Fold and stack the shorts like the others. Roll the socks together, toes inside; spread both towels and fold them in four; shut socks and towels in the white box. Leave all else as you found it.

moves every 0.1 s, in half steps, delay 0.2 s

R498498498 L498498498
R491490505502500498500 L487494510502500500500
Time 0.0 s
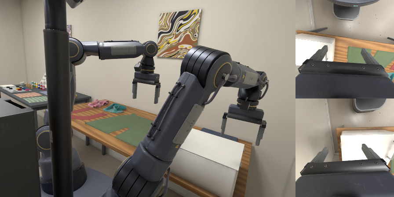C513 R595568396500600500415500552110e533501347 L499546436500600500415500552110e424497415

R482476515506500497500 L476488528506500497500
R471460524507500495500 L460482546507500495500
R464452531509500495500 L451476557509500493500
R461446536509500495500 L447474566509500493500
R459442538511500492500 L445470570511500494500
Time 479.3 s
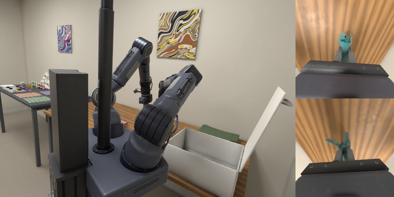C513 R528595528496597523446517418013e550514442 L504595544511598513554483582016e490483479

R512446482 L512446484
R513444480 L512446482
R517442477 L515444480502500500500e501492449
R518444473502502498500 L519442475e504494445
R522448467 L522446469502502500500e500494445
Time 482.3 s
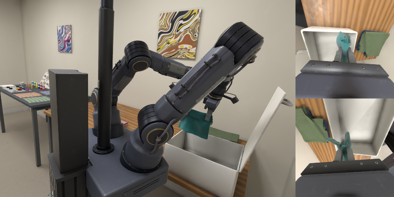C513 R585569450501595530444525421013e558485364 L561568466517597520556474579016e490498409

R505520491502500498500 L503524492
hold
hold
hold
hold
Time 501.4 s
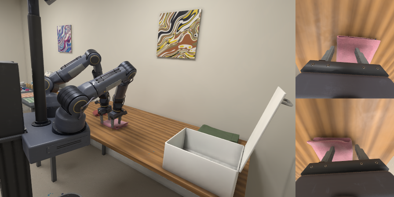C513 R446631551492598517445510417067e469518490 L422631567507599508554489583066e407503529

R500508498 L498508498
R498508498 L500508498
R498508498 L500508498
R498508498 L498508498
L498506498
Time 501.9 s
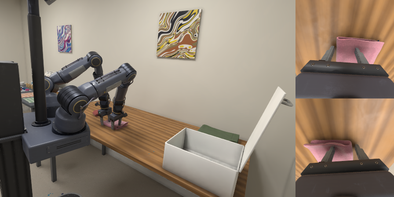C513 R446634551492598518445511417067e469520491 L422635567507599508554489583066e408505531

hold
hold
R500502498498498500495 L498502498498500500495
hold
hold
R497504496
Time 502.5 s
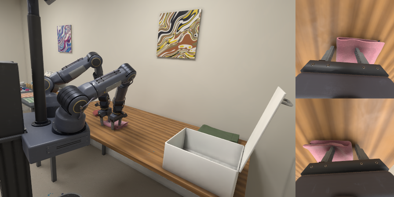C513 R446635551493598518446511417066e469520491 L422635567508599508554489583066e408505531

L497504496
hold
R497502496498500500495 L497504496498500500495
hold
R497504494498500500495 L497504496498500502495
hold
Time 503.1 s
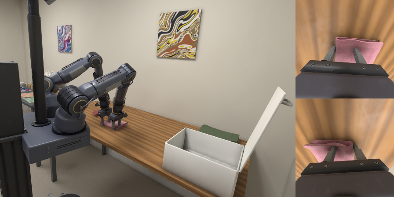C513 R446635552493598518446511417058e469520491 L422635567508599509554488583057e407505532

hold
hold
R497504496498500500495 L495504495498500500495
hold
R497504494498500502497 L495504497496500501496
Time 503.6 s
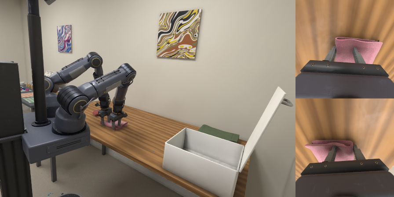C513 R446635552493598518446512417049e469520491 L422635567508599509554488583049e408505531

hold
hold
hold
R497504494498500500495 L495504497498500502495
hold
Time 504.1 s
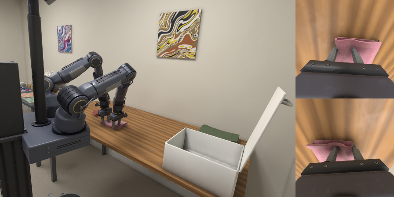C513 R446635552493598518446511417047e469520491 L422635567508599508554489583046e407505532

R497504494498500500497 L495504495498500502497
hold
hold
hold
R497504496498500500495 L497506496498500500495
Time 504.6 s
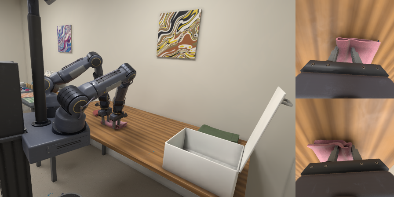C513 R446635552493598518446512417041e469519491 L422635567508599508554489583040e408505531

hold
R497506494498500500496 L495504497498500500497
hold
hold
hold
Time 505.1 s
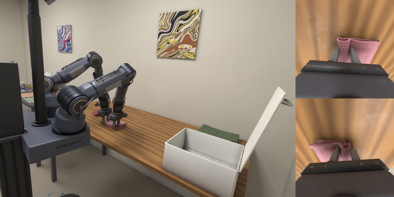C513 R446635552493598519446512417034e469519491 L422635567508599509554488583034e407505532

R497506494496500501495 L495506495498498502495
hold
R497506494498500500496 L495506497498500502495
hold
hold
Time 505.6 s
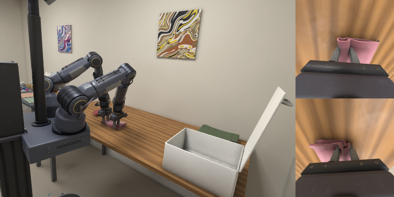C513 R446635552493598518446512417028e468519491 L422635567508599509554488584027e408505531

hold
R497506494498500502495 L495506497498500500495
hold
R497506494496500501495 L495506495498500502495
hold
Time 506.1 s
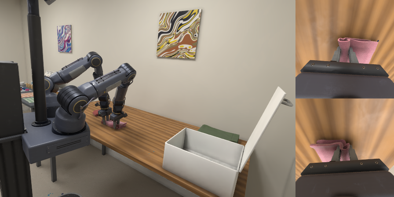C513 R446635552493598519446512417025e469519491 L422635567508599509554488583025e407505532

hold
hold
R497506494498500500495 L495506495496500501495
hold
L495506497498500502500
hold
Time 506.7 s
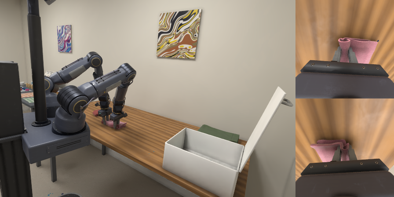C513 R446634552493598518446512417021e468519491 L422635567508599508554488583022e407505532

R497506492498498502495 L495506495498500502495
hold
R497506494498500500505 L495506497498500500505
hold
R497506494498500500505 L495506497498500502505
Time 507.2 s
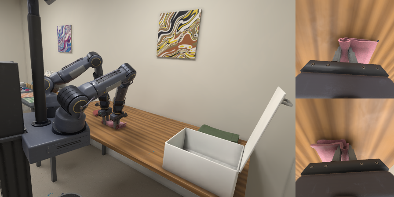C513 R446634552493598519446512417020e469519491 L422635567508599509554488583021e408505531

L495506495498500502500
hold
hold
L495506497
hold
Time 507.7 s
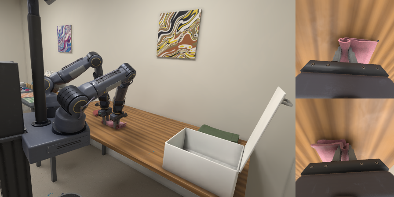C513 R446634552493598519446512417020e469519491 L422635567508599509554488583021e408505531

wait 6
R500494498 L498492498
R502480500498500500500 L498478502500500500500
R503466504500500500505 L501466506502500500505
R503458506502500498505 L503458508502500500505
R505452507504500497500 L503450508502500498500
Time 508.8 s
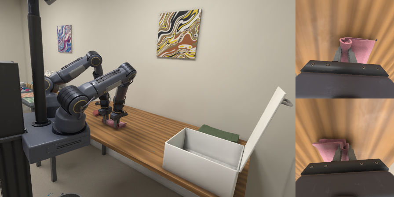C513 R446631552493598518446511417019e469518490 L422631568508599509554488583019e407503529

R503450506 L503450506504500497505e483470480
R503446504502500498505 L501448504
R502444500502500498500 L500444502502500500505
R503440495504500497505 L501438496502500500500
R507434493 L505434493504498499500
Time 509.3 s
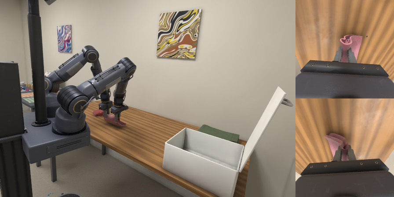C513 R447618554495598520446514417018e468510485 L423618569509599511554486583017e403495521

R511432490502498500500 L507432491
R513432490 L511432488502498498500
R516434486502498498500 L512434486502498498500
R516438486502498498500 L512438484502498500500e478478459
R518440483502498498500 L516440482502498500500
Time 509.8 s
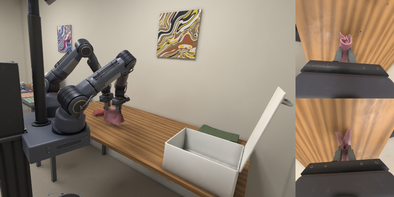C513 R450601552495597522447517417018e469500475 L426601567510599513552484584017e397487509

R520444481502496498500 L518444481504498499500
R523448479e510482456 L519448477504498497500
R525450474502498498500 L520450473504498497500
R526452470502498498500 L524452468502496500505
R528454466502498498500 L526454466502496500500e497506448
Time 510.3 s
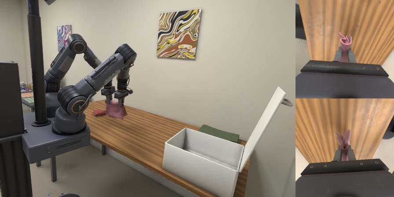C513 R456586547496597524450519416017e470494464 L431586561512598515550481584017e392483497

R531456461502498500505 L529458462e502512441
R533458459502498500500 L530460457504498497500
R534462457504498497500 L532462455
R534466457502498498500 L530464455502498500500
R534468457502496498500 L530468455502498500500
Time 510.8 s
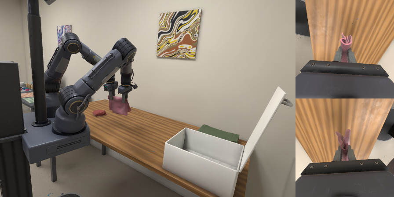C513 R464575537496596526451521415017e469488449 L439575551512598517548479585017e390485483

R534470455 L532472455
R534474455502498498500 L532476453502498498500
R532478457502498498500 L530480455502496500500
R531482459 L528482458502498500500
R529482460502498500500 L527484460502498500500
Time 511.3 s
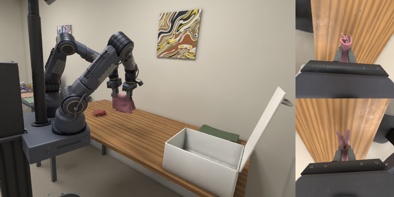C513 R473568526497596528454523414017e467485437 L448568539512597519546477586017e389487474

R525486464 L523486462502498498500
R522488469502498498500 L520490469
R514492482 L512494482
hold
hold
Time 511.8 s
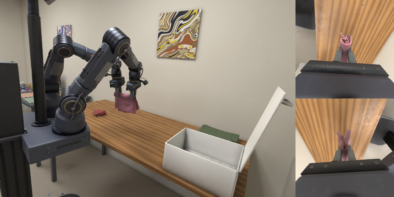C513 R479565517497596529455524414017e464483429 L454565531513597521545476586017e389490468

hold
hold
hold
L496500501
hold
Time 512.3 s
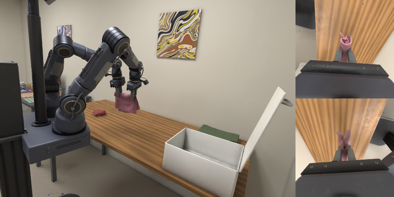C513 R480565517497596529455524414017e464483429 L454565531513597520545476586017e389490468

hold
hold
hold
hold
hold
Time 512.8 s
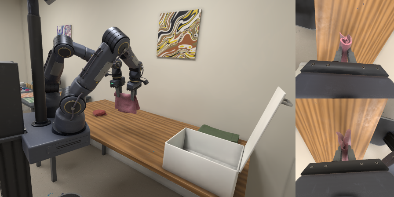C513 R480565517497596529455524414017e464483429 L454565531513597520545476586017e389490468

hold
hold
hold
hold
hold
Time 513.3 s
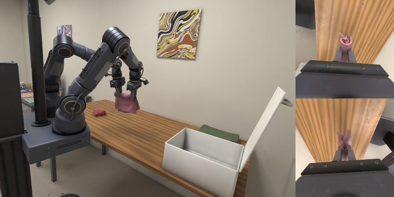C513 R480565517497596529455524414017e464483429 L454565531513597520545476586017e389490468

hold
hold
B502495499
B505487498
B508477496
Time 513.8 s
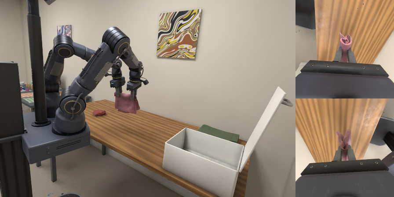C513 R480565517497596529455524414017e464483429 L454565531513597520545476586017e389490468

B511469494
B514460492
B517453491
B519447489
B520442488
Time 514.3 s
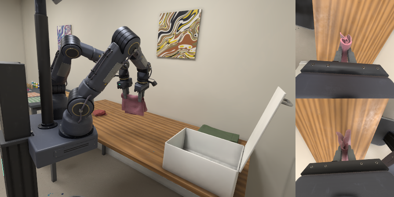C513 R498565507498596529453524415017e481483419 L473565521513597520547476585017e407490460

B522436487
B523434488
B524432487
B524431486
B524432486
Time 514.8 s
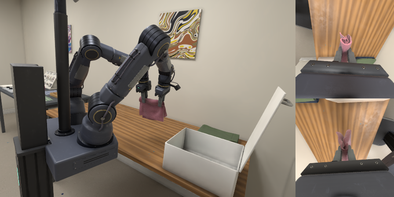C513 R531565486499596529449524417017e510483399 L507565501514597519551476583017e438490444

B523435487
B522438488
B520443489
B518448490
R496498501 B516454491
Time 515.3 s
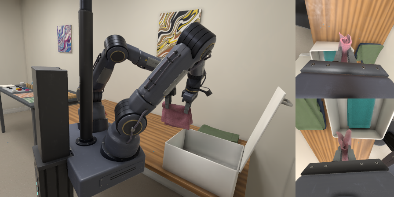C513 R565565464500596529446524420017e539483378 L541565480515597519554476580017e469490426

R498500500500500500505 B514462492
B511470494
B508479496
R496496501 B504488498
hold
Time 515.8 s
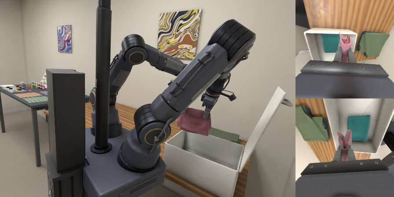C513 R583566451501596529444524421017e555483366 L560565467515597518556476579017e486490415

hold
hold
hold
R502500498500502500500
hold
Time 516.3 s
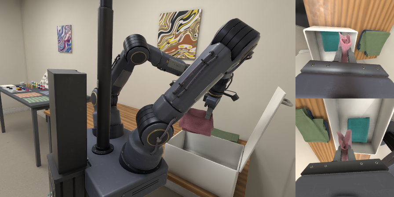C513 R584565450501596529444524421017e556483365 L560565467516597518557476579017e487490414

hold
hold
hold
hold
hold
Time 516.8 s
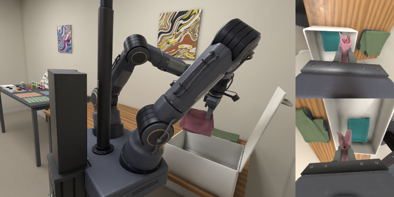C513 R584565450501596529443524421017e556483365 L560565467516597518557476579017e487490414

hold
hold
hold
hold
hold
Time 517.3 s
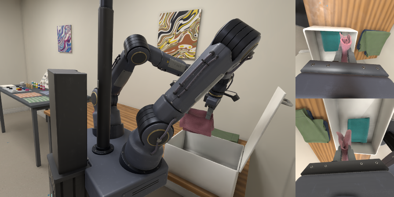C513 R584565450501596529443524421017e556483365 L560565467516597518557476579017e487490414

R502504498 L500506498
R506512497500498498500 L504512497502498500500
R509518495 L508518497
R509520495 L510520497
R509522495 L509522495
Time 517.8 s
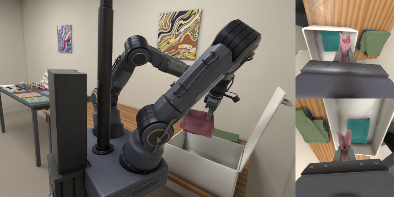C513 R585568450501596529444525421017e557484365 L562568466515597519556476579017e489492414

R509524495 L507524495
R509526495 L508526497502502498500
R508528497502500498500 L508528499
R506530499 L506532499
R504530499 L504532501502500500500
